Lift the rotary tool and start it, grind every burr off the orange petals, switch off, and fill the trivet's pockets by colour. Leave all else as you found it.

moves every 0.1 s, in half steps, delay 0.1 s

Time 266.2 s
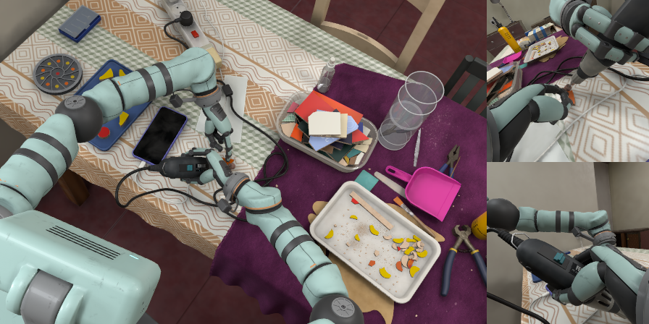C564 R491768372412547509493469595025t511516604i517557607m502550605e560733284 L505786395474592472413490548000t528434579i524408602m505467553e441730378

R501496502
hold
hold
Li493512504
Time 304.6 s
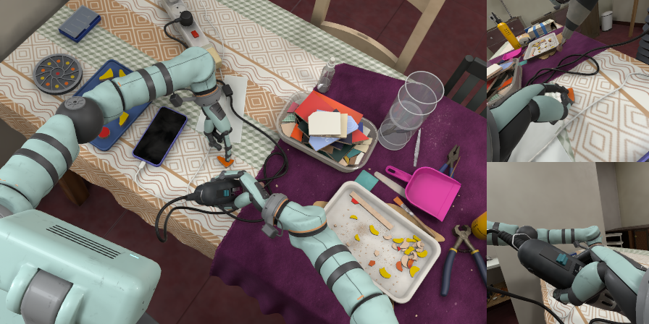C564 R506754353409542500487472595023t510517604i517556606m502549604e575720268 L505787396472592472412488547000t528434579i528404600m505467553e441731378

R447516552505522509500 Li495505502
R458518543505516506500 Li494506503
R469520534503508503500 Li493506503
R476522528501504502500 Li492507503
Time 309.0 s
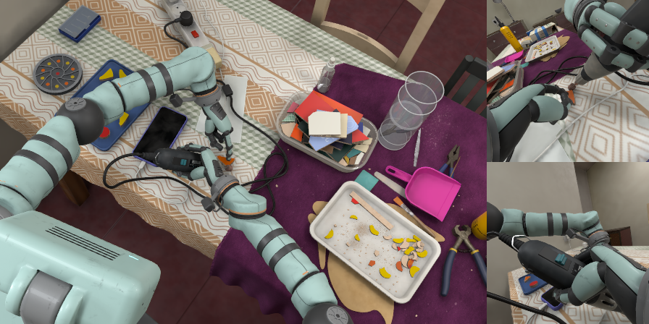C564 R488767376412541523511471595023t511517604i517556606m502549604e558740282 L506786396475592471412490547000t528434579i524407602m505467553e442731378

R500496497
hold
R499498498
hold
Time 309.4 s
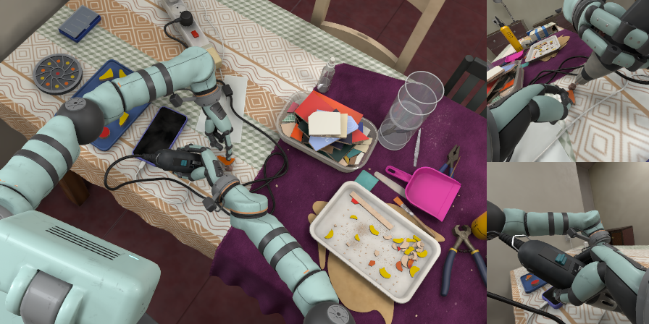C564 R488767375412542521510471595023t511517604i517556606m502549604e558739282 L505786396475592471412490547000t528434579i524408603m505467553e441731378

hold
R499498498 Li493518503
hold
hold
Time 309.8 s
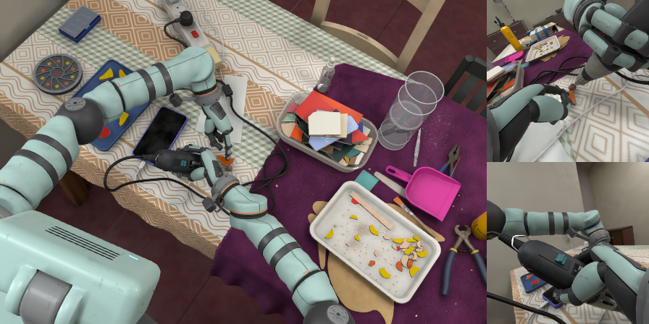C564 R488768375412542521510471595023t510517604i517556606m502549604e558739282 L505786396475592471412491547000t528434579i524409603m505467553e441731378

R498496501
hold
hold
Li494517503
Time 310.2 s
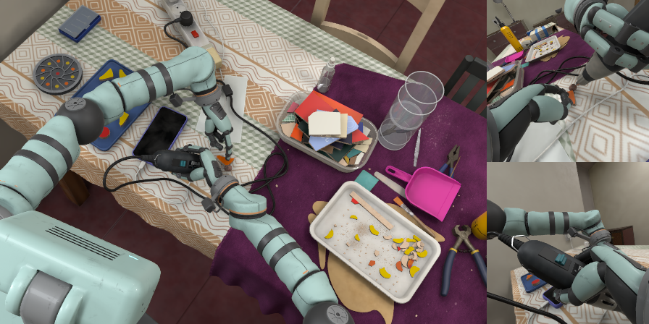C564 R487768375412542521510471595023t510517604i517556606m502549604e558739282 L506786396475592471412491547000t528434579i524409602m505467553e442731378

hold
hold
hold
hold
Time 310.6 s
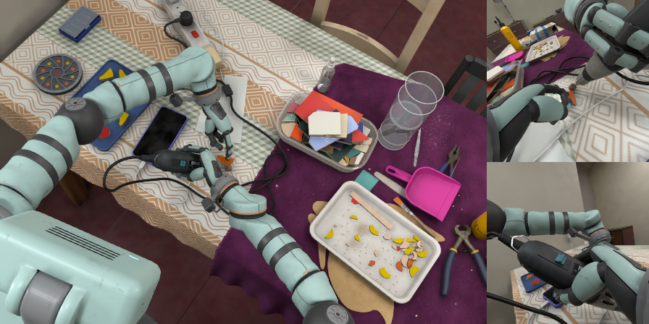C564 R487768375412542521510471595023t510517604i517556606m502549604e558739282 L506786396475592471412490547000t528434579i524409602m505467553e442731378

Li493515503
hold
Li493514504
hold
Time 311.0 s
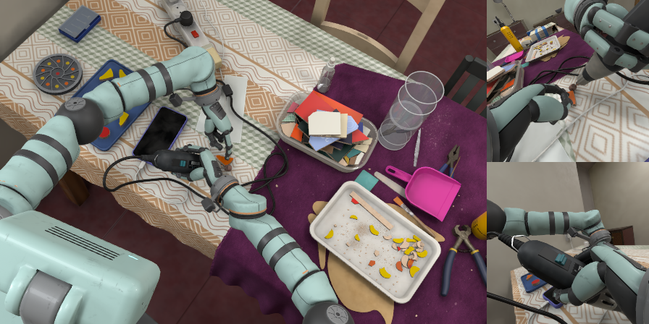C564 R487768375412542521510471595023t510517604i517556606m502549604e558739282 L505786396475592471412490547000t528434579i524410602m505467553e441731378

hold
Li493514503
hold
Li493513503
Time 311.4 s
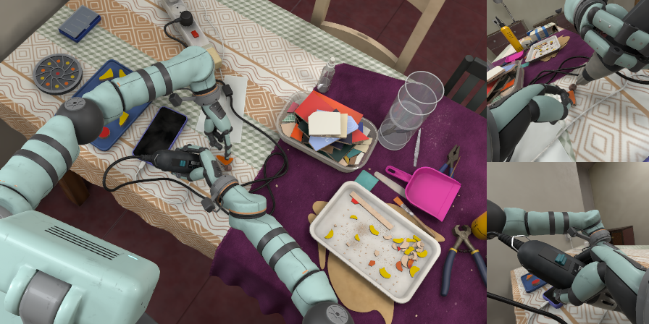C564 R487768375412542521510471595023t510517604i517556606m502549604e558739282 L505786396475592471412491547000t528434579i524410603m505467553e441731378

hold
R501496502 Li493512503
hold
Li493512502
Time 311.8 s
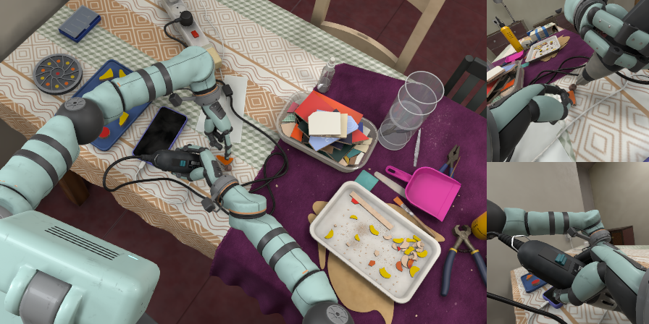C564 R487768375412542521510471595023t510517604i517556606m502549604e558739282 L505786396475592471412491547000t528434579i524410603m505467553e441731378

R502498499 Li493511502
hold
hold
hold
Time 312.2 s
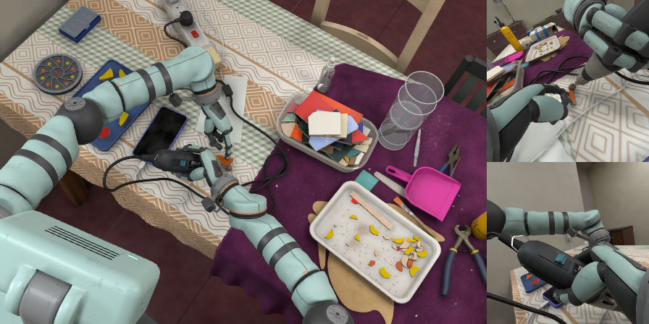C564 R487768375412542521510471595023t510517604i517556606m502549604e558739282 L505786396475592471412491547000t528434579i524409602m505467553e441731378

R501496502
hold
R500494500500502500500 Li493511503
R498494501
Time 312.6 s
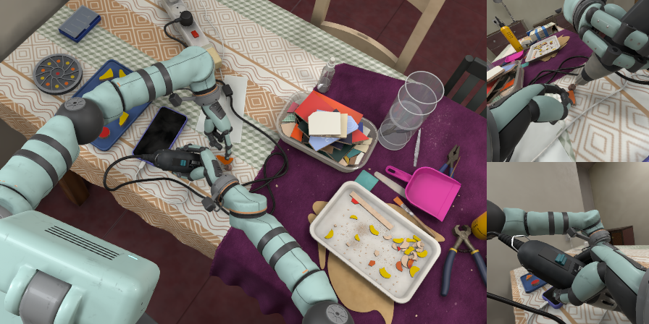C564 R487768376412542521510471595023t510517604i517556606m502549604e558739282 L505786396475592471412490547000t528434579i524409602m505467553e441731378

hold
R500494500 Li493510503
hold
hold
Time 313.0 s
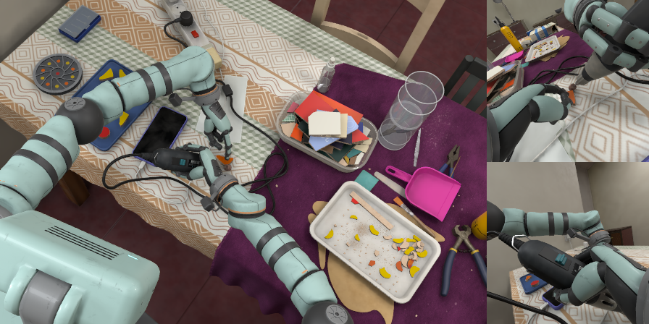C564 R487767376412542522511471595023t510517604i517556606m502549604e558740282 L505786396474592471412490547000t528434579i524409602m505467553e441731378

Li493510503
hold
R501498502
Li492509503
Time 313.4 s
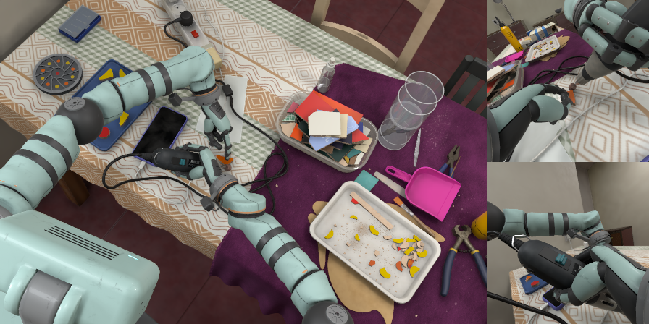C564 R487767376412542522511471595023t511517604i517556606m502549604e558739283 L505786396475592471412490547000t528434579i524408602m505467553e441731378

hold
R502496499
Li493508502
R503496500
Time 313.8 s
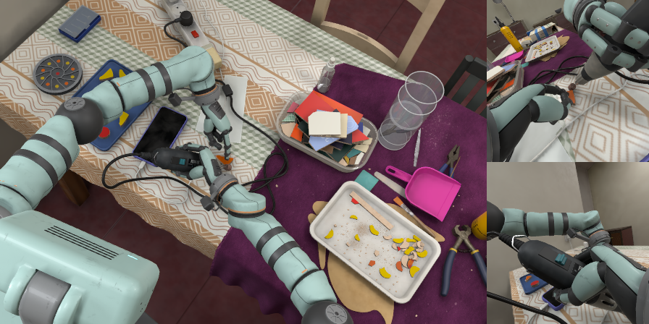C564 R487767376412542522511471595023t511517604i517556606m502549604e558739283 L505786396475592471412491547000t528434579i524408603m505467553e441731378

Li493508502
Li493509502
hold
hold
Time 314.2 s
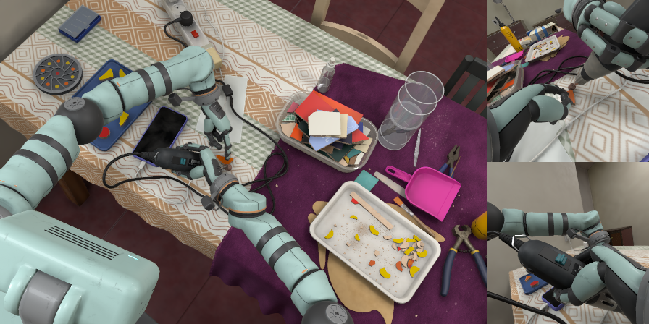C564 R487767376412542522511471595023t511517604i517556606m502549604e558739283 L505786396475592471412491547000t528434579i524408602m505467553e441731378

hold
hold
hold
hold
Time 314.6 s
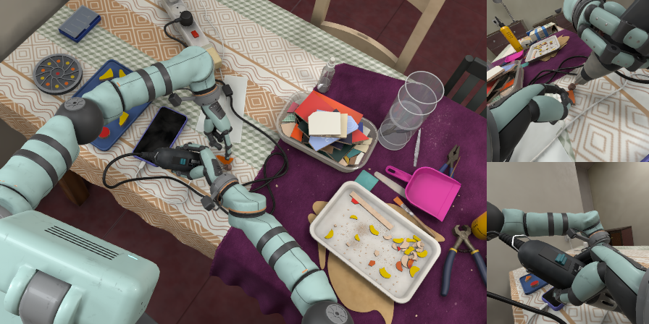C564 R487767376412542522511471595023t511517604i517556606m502549604e558739283 L505786396474592471412490547000t528434579i524408602m505467553e441731378

hold
hold
R503496500 Li493509503
hold
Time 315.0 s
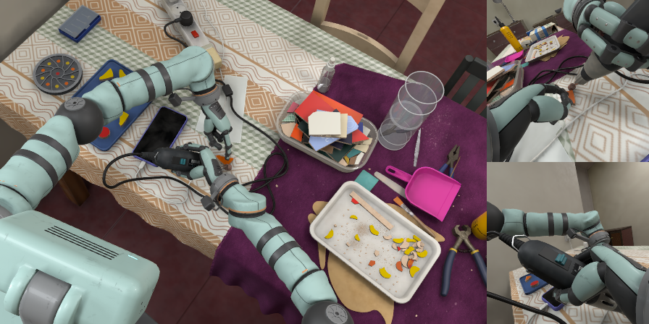C564 R487767376412542522511471595023t511517604i517556606m502549604e558739283 L505786396474592471412490547000t528434579i524408602m505467553e441731378

hold
hold
R501498502
hold
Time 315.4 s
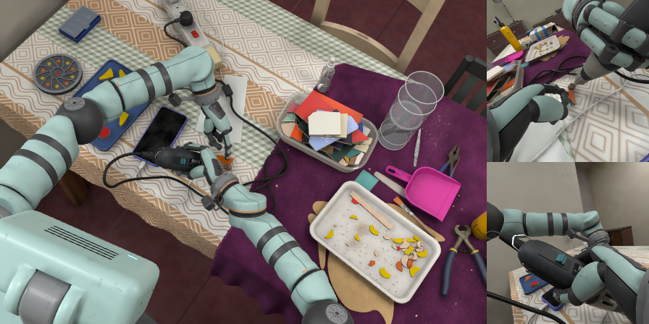C564 R487767376412542522511471595023t511517604i517556606m502549604e558739283 L505786396474592471412490547000t528434579i524408602m505467553e441731378

hold
hold
hold
R502496499
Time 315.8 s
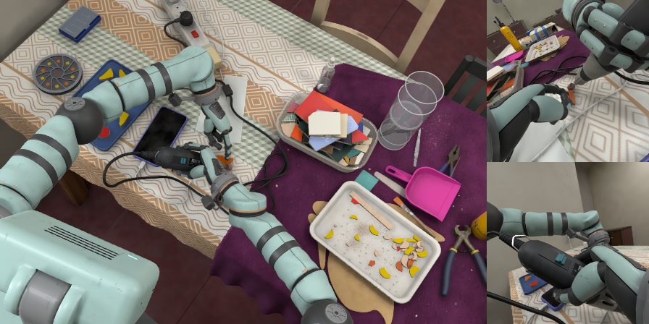C564 R488767376412542522511471595023t511517604i517556606m502549604e558739283 L505786396474592471412490547000t528434579i524408602m505467553e441731378

R503496497
hold
R502496499
hold
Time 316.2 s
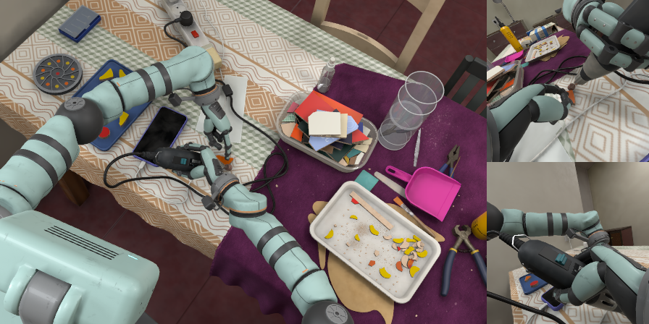C564 R488767376412542522511471595023t511517604i517556606m502549604e558739283 L505786396474592471412490547000t528434579i524408602m505467553e441731378

hold
hold
hold
hold
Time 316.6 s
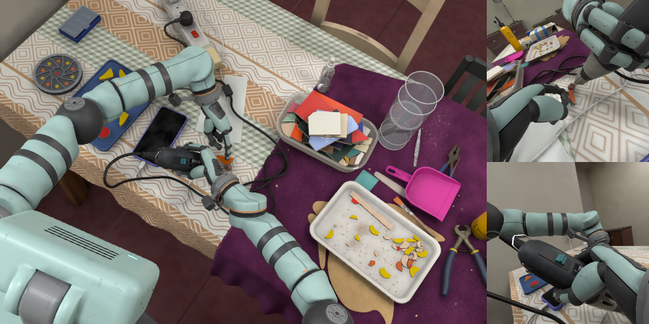C564 R488767376412542522511471595023t511517604i517556606m502549604e558739283 L505786396474592471412490547000t528434579i524408602m505467553e441731378

hold
hold
hold
hold
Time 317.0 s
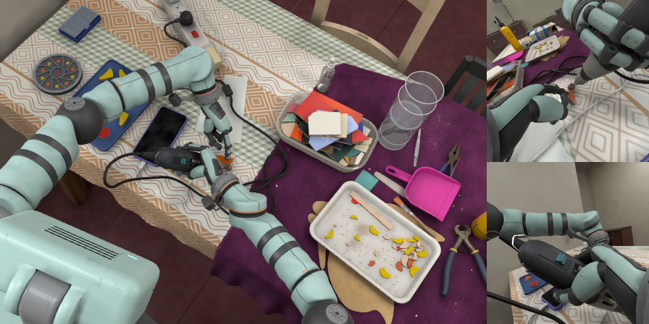C564 R488767376412542522511471595023t511517604i517556606m502549604e558739283 L505786396474592471412490547000t528434579i524408602m505467553e441731378

hold
hold
hold
hold
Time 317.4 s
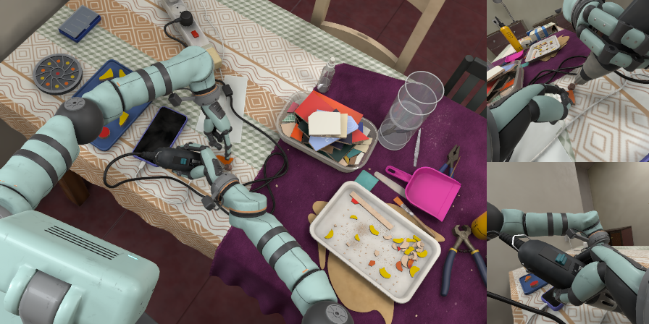C564 R488767376412542522511471595023t511517604i517556606m502549604e558739283 L505786396474592471412490547000t528434579i524408602m505467553e441731378

hold
hold
hold
hold
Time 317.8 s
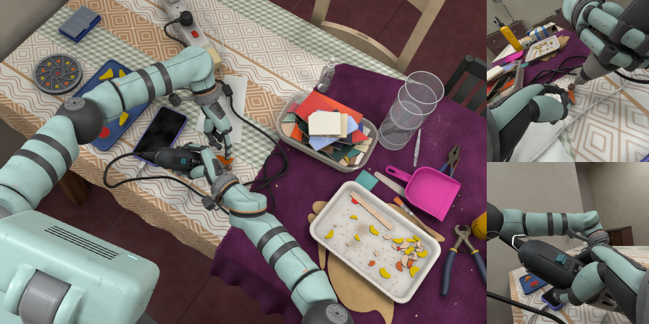C564 R488767376412542522511471595023t511517604i517556606m502549604e558739283 L505786396474592471412490547000t528434579i524408602m505467553e441731378

R501496502
hold
hold
hold
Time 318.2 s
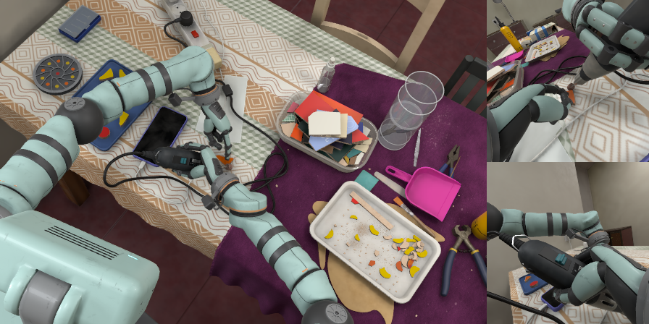C564 R488767376412542522511471595023t511517604i517556606m502549604e558739283 L505786396474592471412490547000t528434579i524408602m505467553e441731378

R502498499
hold
R502496499502498499500 Li494510502
R502496499
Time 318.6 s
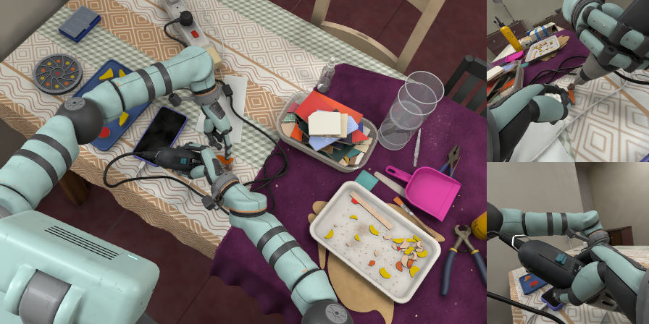C564 R488767376412542522510471595023t511517604i517556606m502549604e558739283 L505786396474592471412490547000t528434579i524408602m505467553e441731378

hold
Li493511503
R503496497500498500500 Li493509503
hold
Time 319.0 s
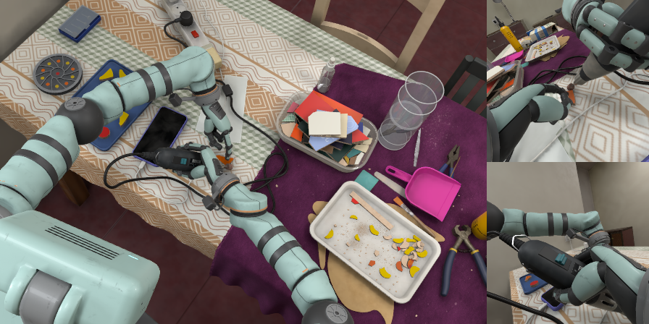C564 R488767376412542522510471595023t511517604i517556606m502549604e558739283 L505786396474592471412490547000t528434579i524408601m505467553e441731378

R502496499500498500500 Li493510503
Li493511503
R502498499500498500500
hold
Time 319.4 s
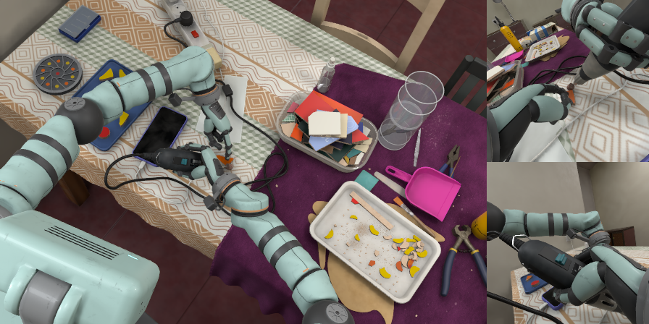C564 R488767376412542521509471595023t511517604i517556606m502549604e558739283 L505786396474592471412490547000t528434579i524408602m505467553e441731378

R502496499499498498500 Li493511504
Li493512504
Li493511504
hold
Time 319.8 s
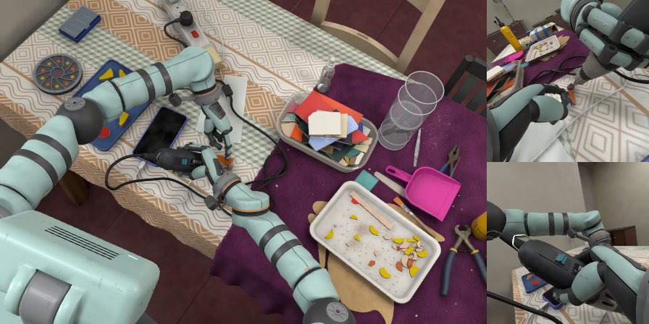C564 R488767376411542520508471595023t511517604i517556606m502549604e558738283 L505786396475592471412490547000t528434579i524408602m505467553e441731378

Li493510503
hold
hold
hold
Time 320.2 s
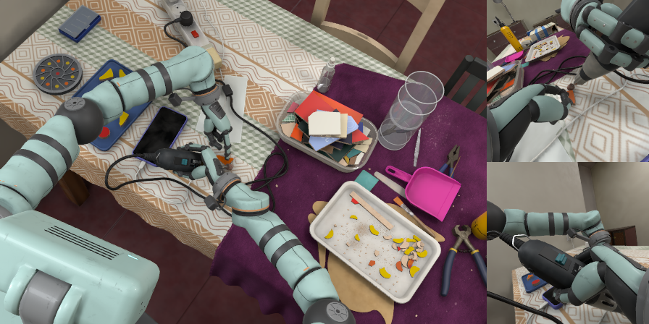C564 R488767376411542520508471596023t511517604i517556606m502549604e558738283 L505786396475592471412491547000t528434579i524408603m505467553e441731378

R501496502500502500500
Li494509502
hold
R502496499500498500500
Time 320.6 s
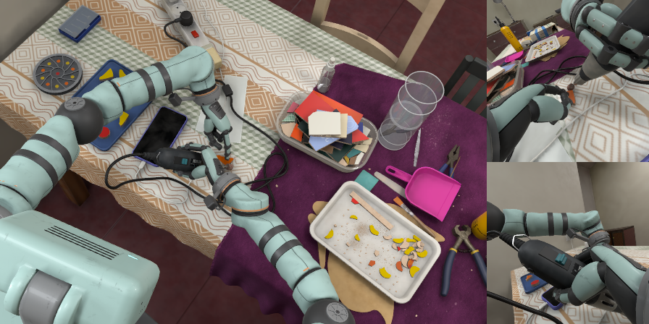C564 R488767376412542521509471595023t511517604i517556606m502549604e558738283 L505786396475592471412491547000t528434579i524408602m505467553e441731378

Li493510502
R502496499502498499500
R503498497
R503498497500498500500 Li493511503
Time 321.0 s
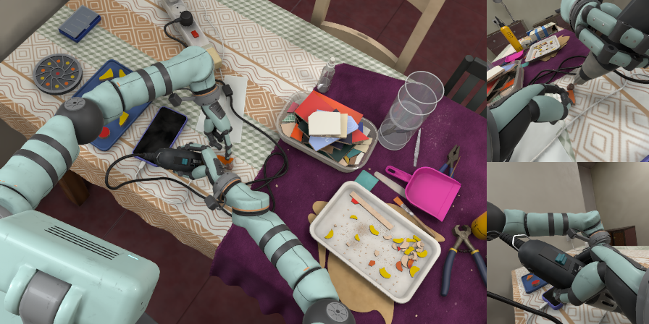C564 R488767376411542520507471595023t511517604i517556606m502549604e558738283 L505786396474592471412490547000t528434579i524408602m505467553e441731378

R502496499500496500500 Li493510503
R502496499500496500500
R503496497500496500500
R502496496 Li493512503
